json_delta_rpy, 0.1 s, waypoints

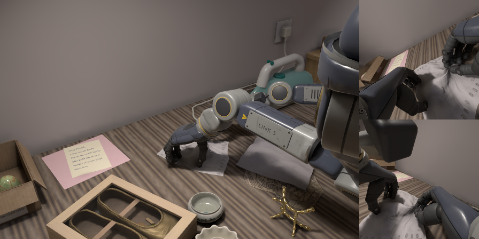R 567 -36 27, 10 57 -82, 91 28 30, 1, tips 17 44 122, 21 59 125, 4 60 124, -12 55 121, -28 57 109. L 534 68 16, 3 1 -100, -94 -34 -3, 49, tips 15 -15 124, 21 -79 125, 4 -80 125, -12 -80 122, -27 -81 109. Camera -19 550 572, 67 -55 -51, -64 -77 -2

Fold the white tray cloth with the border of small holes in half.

{"right": {"position": {"x": 0.6, "y": 0.0, "z": -0.9}, "grip": 0.00, "thumb": {"thumb_x": 0.8, "thumb_y": 10.0, "thumb_z": -3.9}, "index": {"index_x": -0.8, "index_y": -10.7, "index_z": -3.5}, "middle": {"middle_x": -0.3, "middle_y": -2.9, "middle_z": -1.5}, "ring": {"ring_x": 0.0, "ring_y": -0.1, "ring_z": 0.0}, "little": {"little_x": 0.1, "little_y": 0.0, "little_z": 0.0}}, "left": {"position": {"x": -0.5, "y": -0.4, "z": -4.6}, "rotation": {"roll": 0.1, "pitch": 0.0, "yaw": -0.1}, "grip": 0.25, "thumb": {"thumb_x": 1.6, "thumb_y": -21.1, "thumb_z": -3.0}, "index": {"index_x": 0.0, "index_y": 11.5, "index_z": -1.0}, "middle": {"middle_x": 0.0, "middle_y": 6.4, "middle_z": -1.0}, "ring": {"ring_x": 0.0, "ring_y": 5.4, "ring_z": 0.0}, "little": {"little_x": 0.0, "little_y": 5.4, "little_z": 0.0}}}
